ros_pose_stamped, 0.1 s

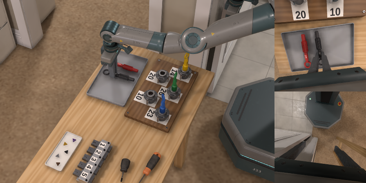R 362 1 781, 0 0 -100, 0 100 0, 128. L 741 517 800, 0 -1 -100, -7 100 0, 12. Camera 78 1678 2353, 26 -56 -78, -90 -43 0
right_pose: {position: {x: 0.3618, y: 0.0008, z: 0.7814}, orientation: {x: 0.000, y: -1.000, z: 0.001, w: 0.001}}
right_gripper: {position: 0.1280}
left_pose: {position: {x: 0.7413, y: 0.5171, z: 0.8005}, orientation: {x: 0.037, y: -0.999, z: 0.002, w: 0.002}}
left_gripper: {position: 0.0124}

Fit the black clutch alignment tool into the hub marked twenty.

right_pose: {position: {x: 0.3618, y: 0.0009, z: 0.7814}, orientation: {x: 0.000, y: -1.000, z: 0.000, w: 0.000}}
left_pose: {position: {x: 0.7409, y: 0.5164, z: 0.8005}, orientation: {x: 0.037, y: -0.999, z: 0.003, w: 0.002}}
left_gripper: {position: 0.0004}
